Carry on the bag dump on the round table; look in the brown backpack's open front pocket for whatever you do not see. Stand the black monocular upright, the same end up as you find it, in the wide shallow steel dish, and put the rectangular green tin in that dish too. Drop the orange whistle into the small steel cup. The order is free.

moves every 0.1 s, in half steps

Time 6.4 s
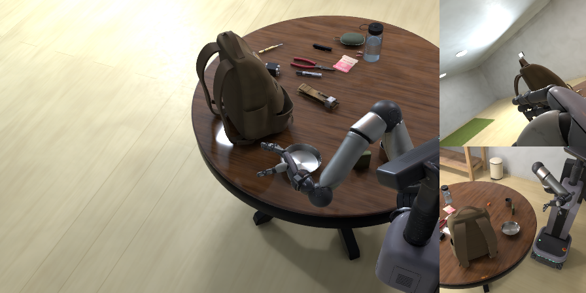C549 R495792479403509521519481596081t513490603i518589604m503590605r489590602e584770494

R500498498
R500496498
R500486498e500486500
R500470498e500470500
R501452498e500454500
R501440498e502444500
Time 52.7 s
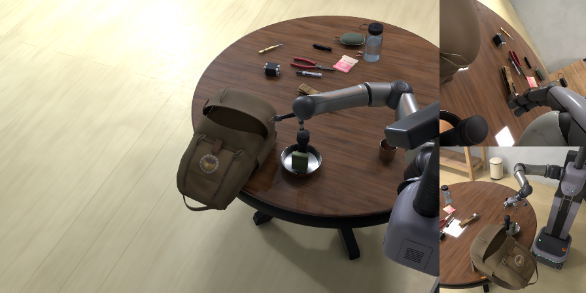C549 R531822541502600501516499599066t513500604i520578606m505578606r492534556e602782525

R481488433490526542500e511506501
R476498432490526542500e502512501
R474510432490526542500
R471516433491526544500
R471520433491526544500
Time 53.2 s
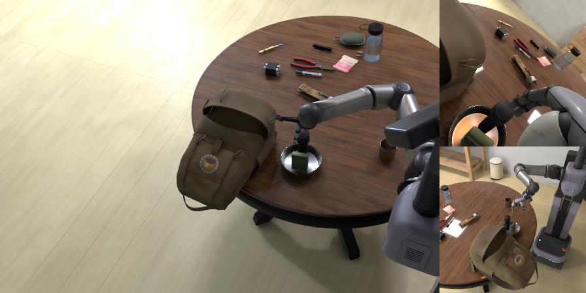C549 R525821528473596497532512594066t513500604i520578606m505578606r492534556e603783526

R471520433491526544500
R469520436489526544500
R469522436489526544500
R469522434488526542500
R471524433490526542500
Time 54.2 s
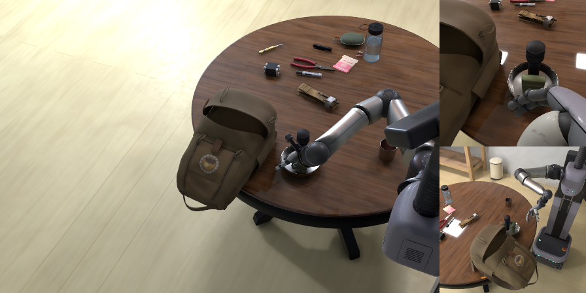C549 R511831503423563506545548575066t513500604i520578606m505578606r492534556e593789525

R464546449489526544500
R463552454489526544500
R462556458491526544500
R462560464491526544500
R463562470491526544500
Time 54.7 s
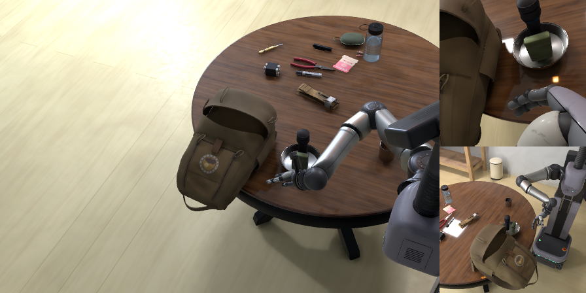C549 R504840496410541516541564564066t513500604i520578606m505578606r492534556e584799521

R464564474491526544500
R463566478491526544500
R464568482490526542500
R465570484490524542500
R465570486490524542500e470570456
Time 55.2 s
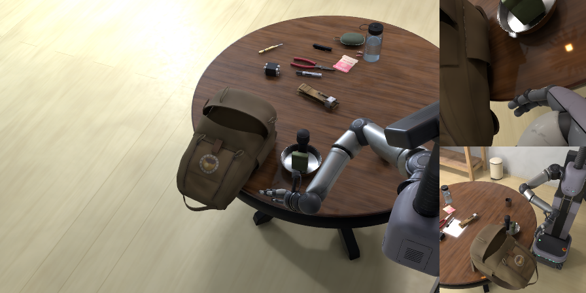C549 R496852492406515532530579553066t513500604i520578606m505578606r492534556e576811515

R465570486491526544500
R464568487491526544500
R463568485491526544500
R463570485490526542500
R465568484490526542500
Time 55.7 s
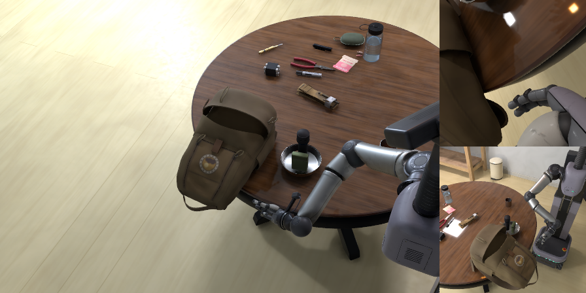C549 R488866490413490548513589543066t513500604i520578606m505578606r492534556e569825504

R467562486491522539500
R470554489492520535500
R480536493
R491520496497508511500
R497506497
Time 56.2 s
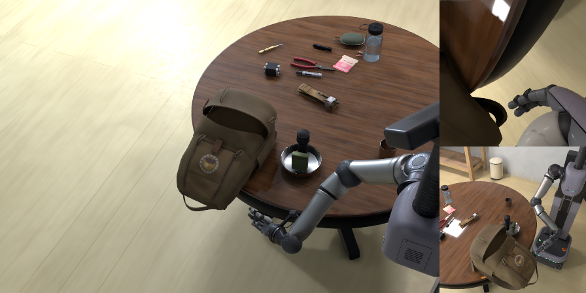C549 R483876489426473561497593537066t513500604i520578606m505578606r492534556e565833492

hold
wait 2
Rt500499500i500502499m500501500
Rt500491499i500510497m500506499r500500504
Rt500481495i499522491m499516495r499506522
Rt499475489i498524489m499524490r497540540
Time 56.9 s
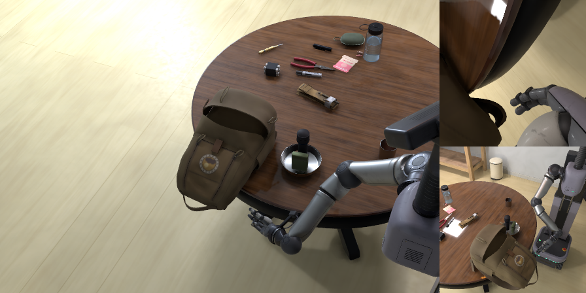C549 R483877489426473562497593537075t513495604i520584604m505581605r492533558e564833491

Rt499478487i498521488m498524489r497566532
Ri499513491r497565513
Rt501493493m499510494r501542495
Rm500505496r502519491
Rr501510494
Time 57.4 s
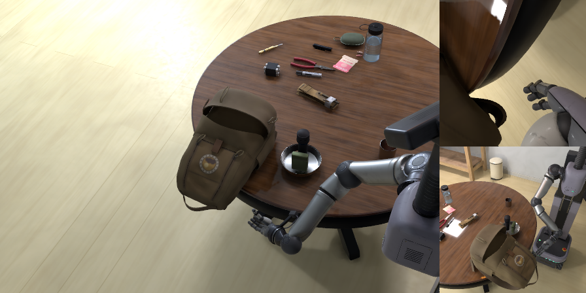C549 R483877489426473562497593537081t512469590i518610590m503610592r489605592e564833491

R494496508499498496500
R485490522497494488500r500503498
R475486539495490481500
R466482552495488474500
R461480556495488472500
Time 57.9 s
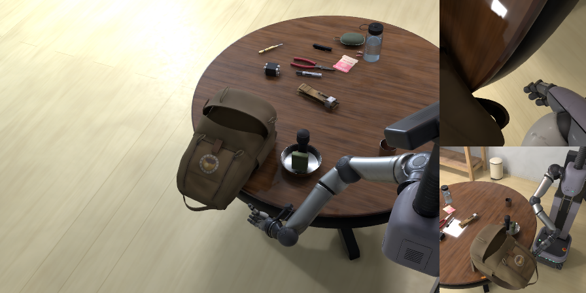C549 R480876493422479560502594535081t513469589i518610590m504611591r489611588e564829495

R454480555496490476500
R455484549496492483500
R457488540
R466492527
R481496513500498498500
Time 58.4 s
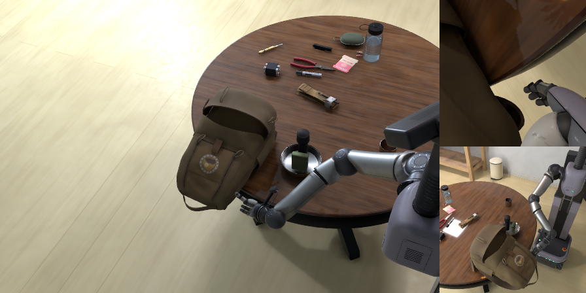C549 R470873503417492555512594533081t513469589i518610590m504611591r489611588e562824497

hold
hold
hold
R500498498
R496496501498500500500
R493496504496500501500
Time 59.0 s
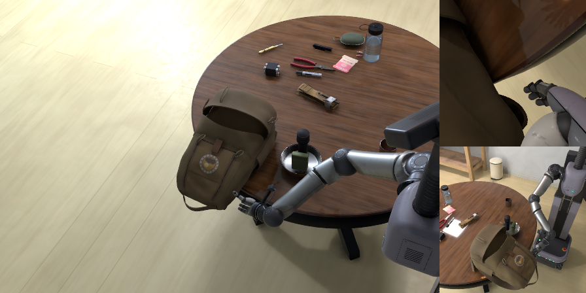C549 R469873504417492555513594533081t513469589i518610590m504611591r489611588e561824497

R491494504494502501500
R489494505493502504500
R489494505493502504500
R489496507493500504500
R489496507495500503500
